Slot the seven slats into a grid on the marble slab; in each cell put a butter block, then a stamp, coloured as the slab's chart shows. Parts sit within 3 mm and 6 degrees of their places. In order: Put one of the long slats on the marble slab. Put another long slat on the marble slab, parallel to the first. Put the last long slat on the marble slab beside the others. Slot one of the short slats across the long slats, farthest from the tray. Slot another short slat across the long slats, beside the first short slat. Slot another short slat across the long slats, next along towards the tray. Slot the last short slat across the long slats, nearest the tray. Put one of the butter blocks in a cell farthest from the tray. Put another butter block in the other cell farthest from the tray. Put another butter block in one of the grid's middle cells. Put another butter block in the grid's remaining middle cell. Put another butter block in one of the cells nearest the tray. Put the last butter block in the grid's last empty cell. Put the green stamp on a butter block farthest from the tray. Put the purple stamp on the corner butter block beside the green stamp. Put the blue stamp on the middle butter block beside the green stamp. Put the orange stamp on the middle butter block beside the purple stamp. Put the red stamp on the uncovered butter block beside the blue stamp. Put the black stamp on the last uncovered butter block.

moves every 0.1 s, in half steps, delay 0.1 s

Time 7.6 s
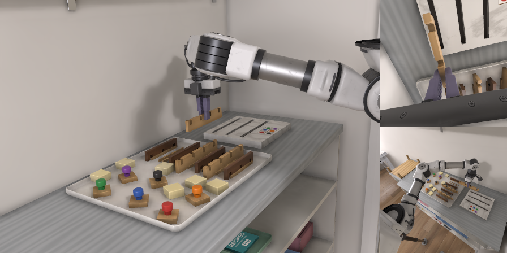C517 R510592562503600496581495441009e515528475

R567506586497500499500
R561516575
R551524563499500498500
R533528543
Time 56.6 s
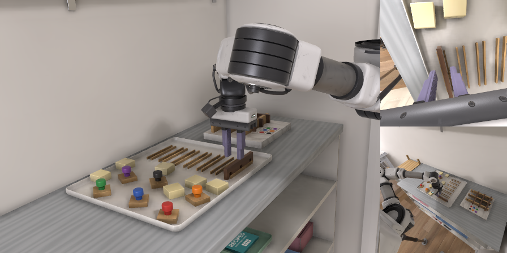C517 R525597490501600501419500559027e527520401

hold
R500504500
R498518501
R498532501
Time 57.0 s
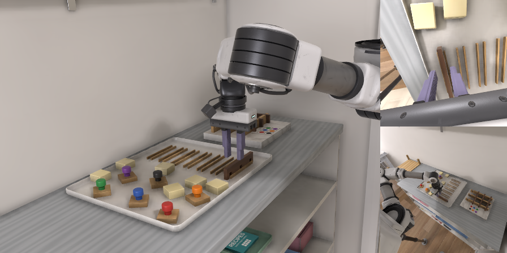C517 R525598490501600501419500559027e527520401

R497536499
R498532501500500500473
R500520500
R500510500
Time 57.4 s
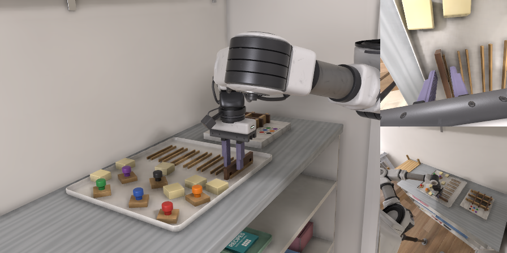C517 R525605490501600501419500559027e525523402

hold
hold
hold
hold
R500480500
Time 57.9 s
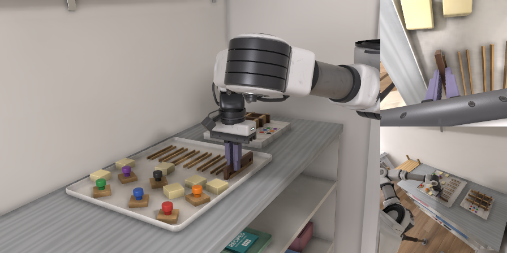C517 R525605490501600501419500559009e525524402

R500456504500502500500
R501446521500512500500
R500452542500524500500e483492534
R500464557499534498500
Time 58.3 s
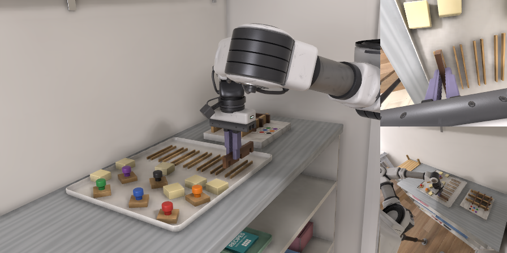C517 R525597492501600501423500563009e526521402

R499474564500538500500
R499482567500538500500
R499486567500538500500
R498490565500538500500
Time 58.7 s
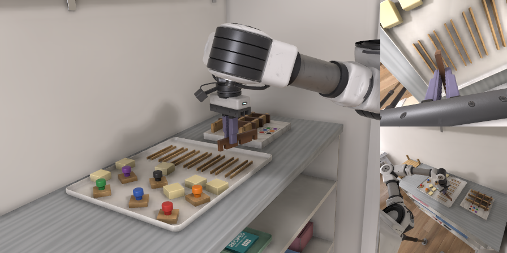C517 R524592506501600500442501582009e520520414

R498490565501538502500
R499492567500538500500
R499492567502538499500
R499490567502538499500
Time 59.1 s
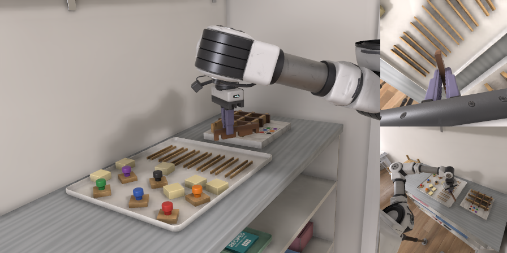C517 R524590519501600499467501595009e515522428

R498488565501538502500
R499490564501538502500
R498490565500538500500
R498490565500538500500
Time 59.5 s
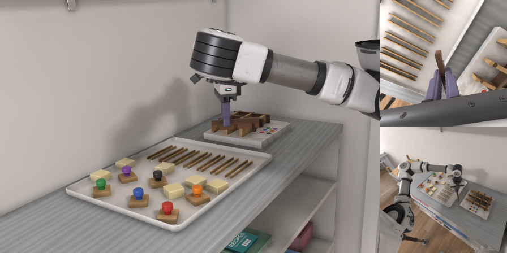C517 R524588533501600500495500600009e512523442

R498492565500540500500
R500494566503540501500
R498496565503538501500
R498498565500538500500
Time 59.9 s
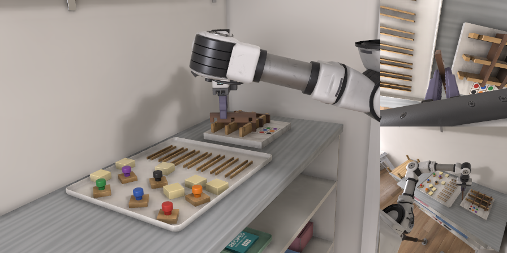C517 R523587547501600500524500597009e512525456

R498504565500538500500
R500512566500538500500
R500520561500536500500
R498524546501526502500
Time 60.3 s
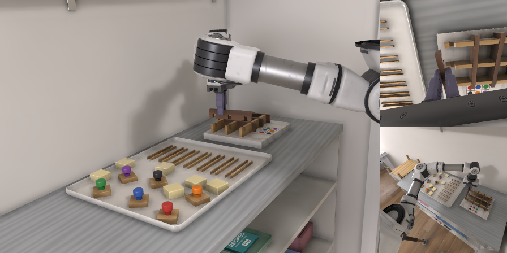C517 R523588560502600499550500587009e514529469

R498524527503516501500
R498516513
R500506504500502500500
hold
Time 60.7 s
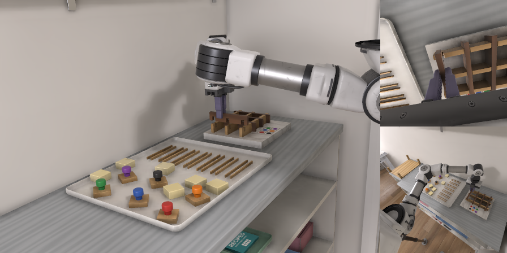C517 R523592566501600500558500581009e515532476

hold
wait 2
R500504500
R500512500
R500522500
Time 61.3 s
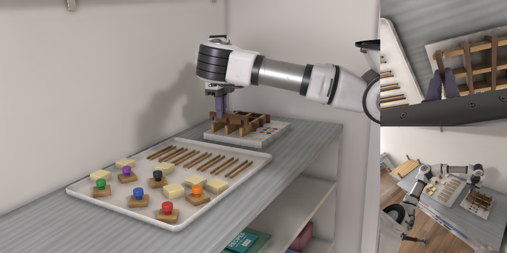C517 R523593566501600499558500581009e515532476

R498526501
R498524501
R500520500
R500518500
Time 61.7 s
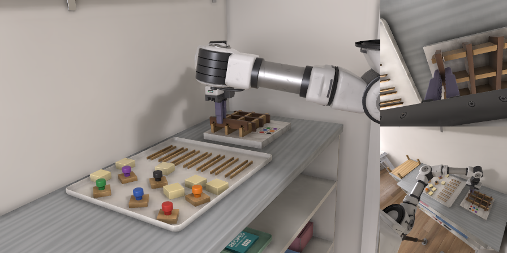C517 R523597566501600499558500581009e514534476

R500518500
R500516500
R500512500
hold
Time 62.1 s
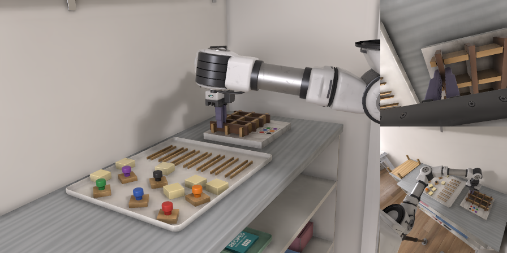C517 R523601566501600499558500581009e514536476

R500502500
hold
hold
R500502500500500500518
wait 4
